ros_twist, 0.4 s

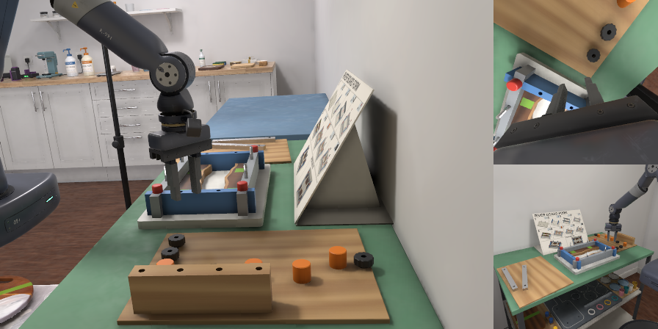R 513 3 95, 0 0 -100, -65 -76 0, 37. Base. Camera 736 -790 379, -12 95 -28, 99 11 -7

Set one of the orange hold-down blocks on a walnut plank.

twist: {linear: {x: 0.002, y: -0.167, z: 0.002}, angular: {x: 0.01, y: 0.00, z: 0.68}}
gripper: {position: 0.037}
cmd_vel: {linear: {x: 0.000, y: 0.000}, angular: {z: 0.000}}
